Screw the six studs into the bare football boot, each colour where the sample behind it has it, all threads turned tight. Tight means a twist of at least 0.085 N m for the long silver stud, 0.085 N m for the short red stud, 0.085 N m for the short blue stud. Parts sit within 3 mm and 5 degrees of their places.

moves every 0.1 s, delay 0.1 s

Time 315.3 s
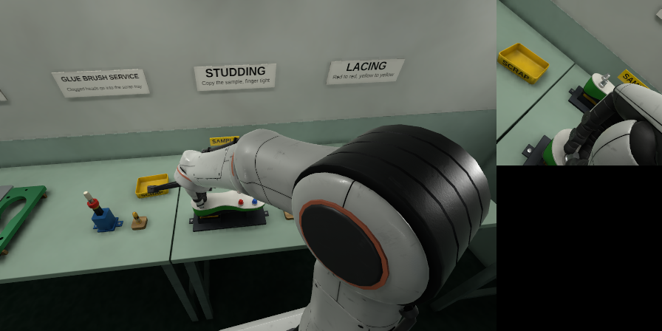C542 R458657376500600500491500600003t520553676i534576679m508577677r486561579l469560572e521538277

R500500500500538499500
R500500500500544499500
R501500500499549499500
R501500500499551499500t504510497i498492496m500498499
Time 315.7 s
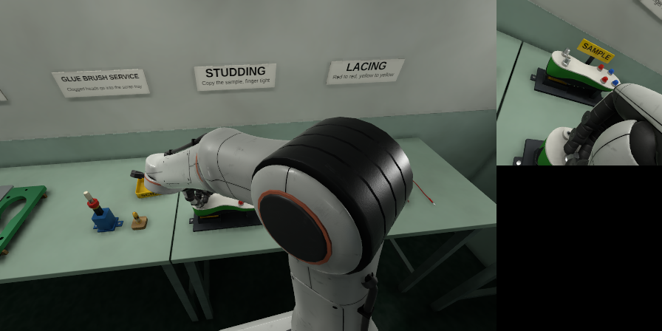C542 R458657377499600501549500587003t520552676i534576679m508577677r486561579l469560572e510541285

R501500499499552499500
R501500499499552499500
R501500499498554500500
R501500499498554500500
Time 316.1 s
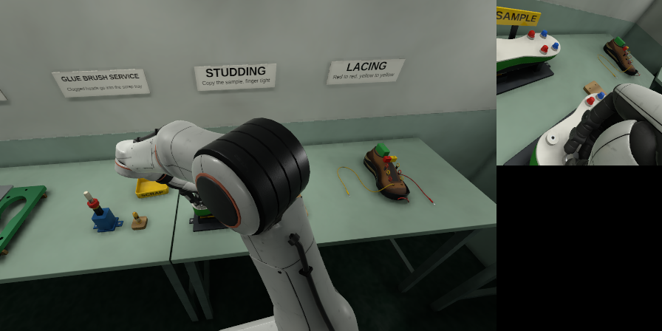C542 R458657377500600502596500527003t521552676i534576678m508577677r486561579l469560572e495551300

R502500499498554500500
R502500499498555501500
R502500499499555501500
R502500499499553501500
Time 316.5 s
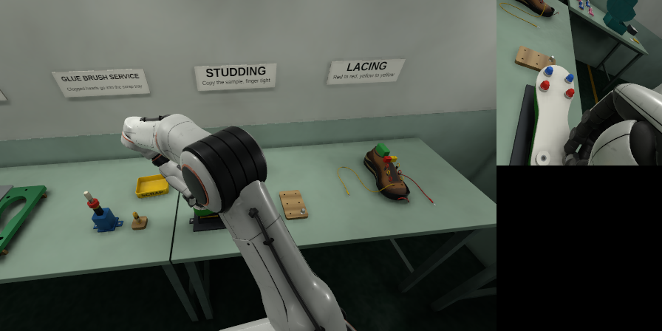C542 R458657377501600501585500448003t521552676i534576678m508576677r486561579l469560572e491563315

R502500499499553502500
R502499499499553502500
R502499499499548502500t502507498i499494498m500499500
R502499499499537502500t501502500i500499500
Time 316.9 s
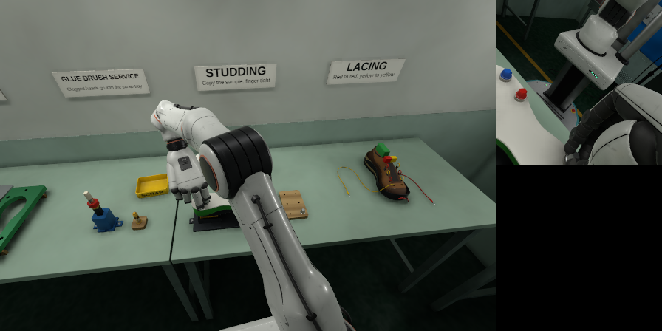C542 R458657376502600501523500403003t521552676i534576678m508577677r486561579l469560572e497566322

R502499499500523503500t500499500i500501500m500501500
R501499499500512503500t501498500i500502500m500501500
Rt501498500i500502500m500502500
Rt501497500i500503500m500503500
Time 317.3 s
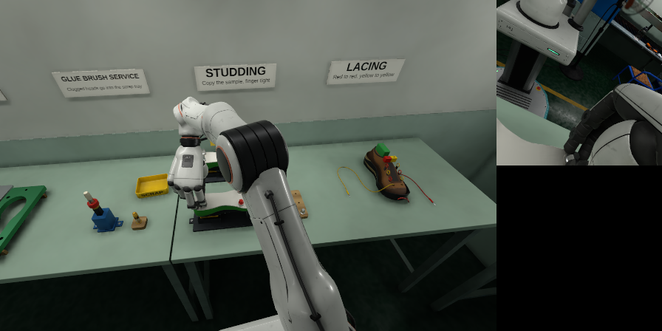C542 R458657376501600500493500400006t520550676i534578678m508578677r486561579l469560572e501564322

Rt500494500i500510500m500509500r500499502l500499502
Rt500495500i500511500m500511500r500495505l501496504
Rt500497500m500507500r500497509l500498506
Ri500502500r500499505l502497505
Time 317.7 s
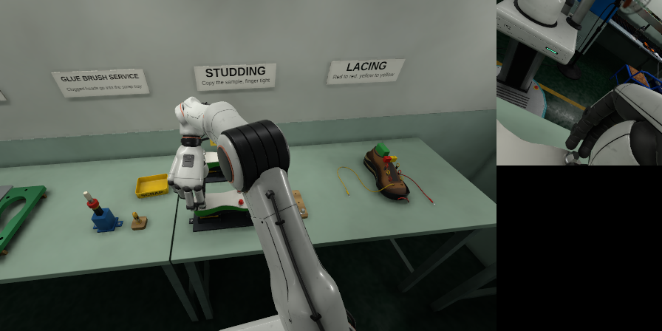C542 R458657376500600500493500400022t521545676i534588678m508588677r486558583l469557575e501563322

Rt501500500m501499500r500500503l501499507
Rr500500503l501499506
Rl500501504
Rr500500503l500500502
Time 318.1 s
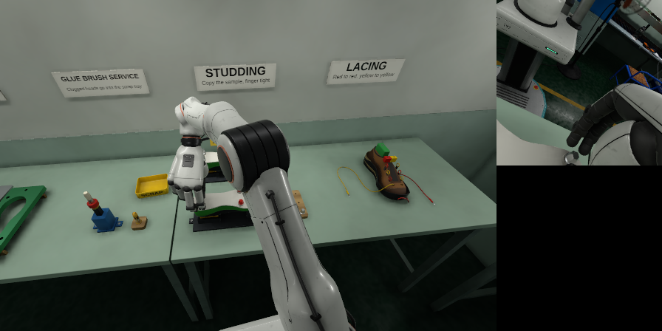C542 R458657376500600500493500400022t521545676i534588678m509588677r486557589l470555583e501563322

Rr500500503
R501499499500492500500r500500503
R501499499500481500500r500500503l501500501
R500499499500468499500
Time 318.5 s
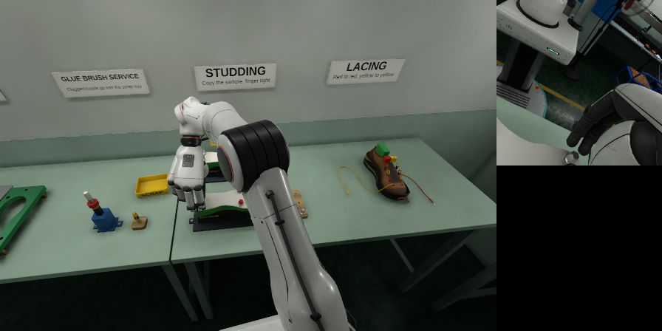C542 R458657376499600500502500400022t521545676i534588678m509588677r486557592l469555584e499564322

R500499499500457499500
R500500498500450499500
R500500498500447499500
R500499499501446499500
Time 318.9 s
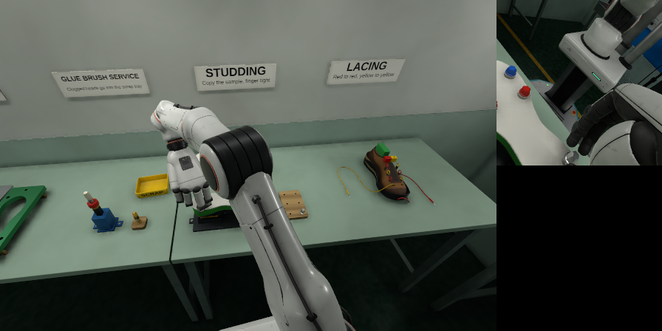C542 R458657376499600500563500422022t521545676i534588678m509588677r486557594l470555585e492564317

R501499499501446499500
R501498499501447498500
R501498498501446498500
R500498498501446499500
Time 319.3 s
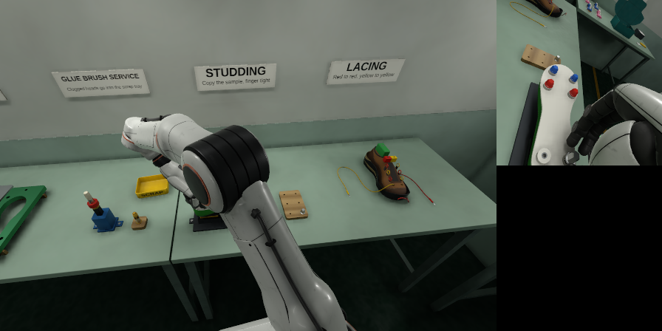C542 R458657376499600500600500492022t521545676i534588678m509588677r486557594l470555585e493554303

R501498499501446500500
R501499499500447500500
R501499498501449500500
R501498498501450500500
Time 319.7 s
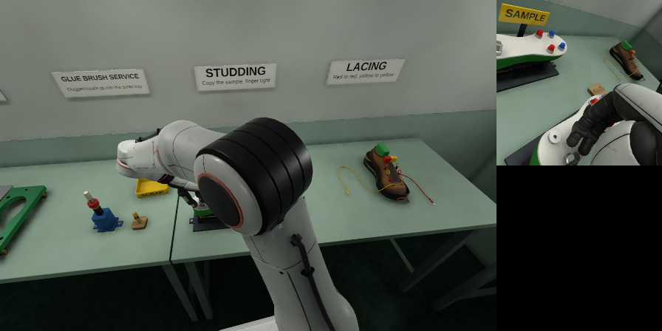C542 R458657376500600499574501567022t521545676i534588678m509588677r486557594l470555585e506543288

R502498498501450501500
R502498498501453501500
R502498498501460501500
R501499498501466501500
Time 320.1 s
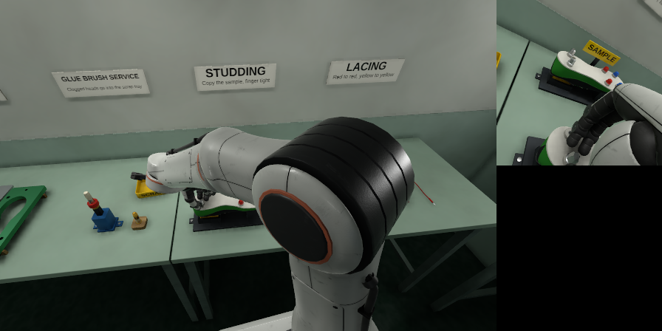C542 R458657376501600499512501599022t521545676i534588678m509588677r486557594l470555585e519538279

R501499498500470502500
R501498499500476502500
R502498501501481501500
R502499500501484501500
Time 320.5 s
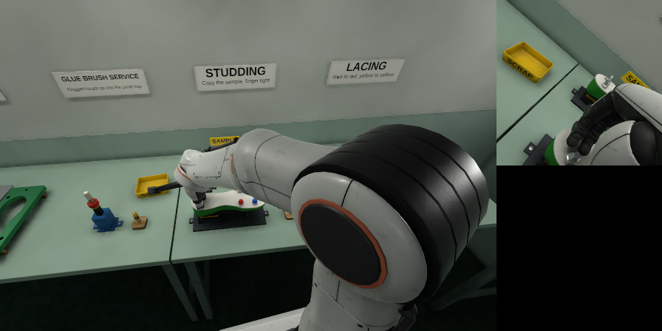C542 R458657376501600499471501596022t521545676i534588678m509588677r486557594l470555585e524538276

R501499500500486501500
R501499500500487501500
R501499500500487501500
R502499500500487501500
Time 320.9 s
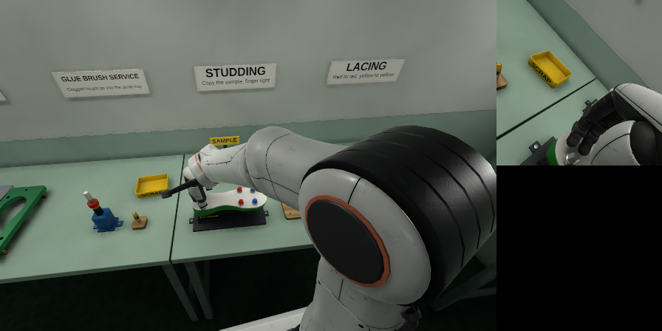C542 R458657376501600500450501587022t521545676i534588678m509588677r486557594l470555585e525538276

R502499500500488500500
R501500499500487500500
R501500499500486500500
R501499500499484501500
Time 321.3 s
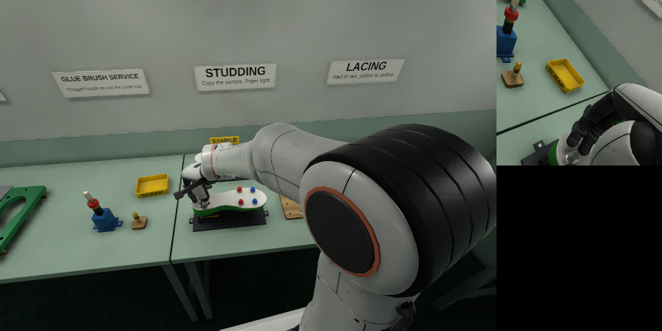C542 R458657376501600500434500575022t521545676i534588678m509588677r486557594l470555585e525538278

R501499500499482501500
R500499500500479501500
R501499500500475500500
R501499500500471500500
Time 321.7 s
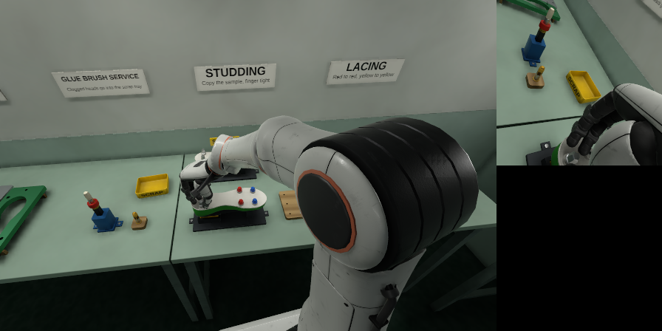C542 R458657376500600500415500553022t521545676i534588678m509588677r486557594l470555585e523539283

R501500500499466500500
R502500500499459500500
R502500500499454500500t500504500i500496500m500496500
R502500500498451500500
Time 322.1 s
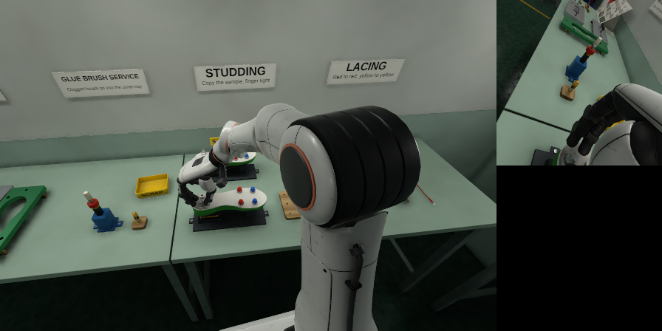C542 R458657376500600501400500500022t521545676i534588678m509588677r486557594l470555585e520543297

R502501500498454499500t500504500i500496500m500496500
R502501500498465499500t500504500i499495500m500496500
R502500499498478499500t500504500m500496500
R502500499499490499500t500499500i500495500m500496500
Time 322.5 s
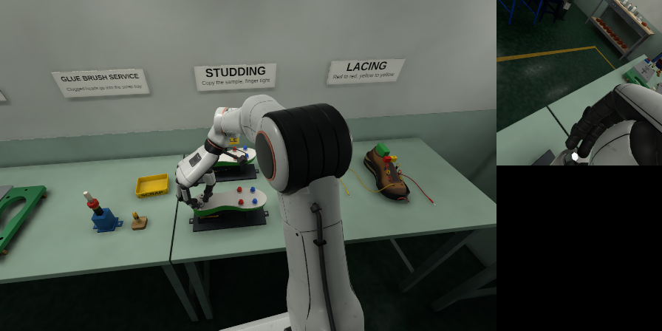C542 R458657376499600501417500444011t522550677i534582678m509582678r486557594l470555585e514550311

R501500499499497499500i500495500m500496500
Ri500495500m500496500
Ri500495500m500495500
Rt500503499i500499499m499500499
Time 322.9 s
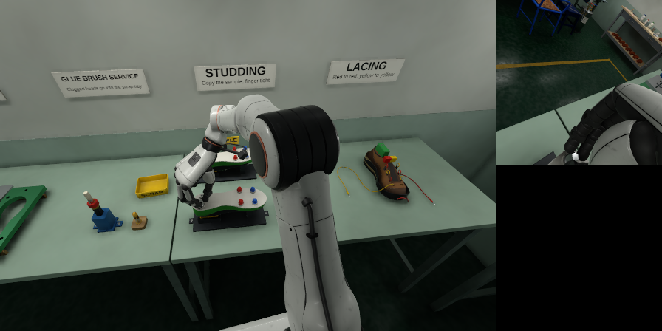C542 R458657376500600500420500439008t522548677i534577678m509578678r486557594l470555585e514551312

R502500499500501500500t500508498i499498498m499499498r500500497l500500497
R502500499500509500500t501511497i498496498m499497498r500500496l501500496
R501499499500520500500t500507499i499497499m500497499r500500496
R501498499501534500500i499496499r500500496l501501496
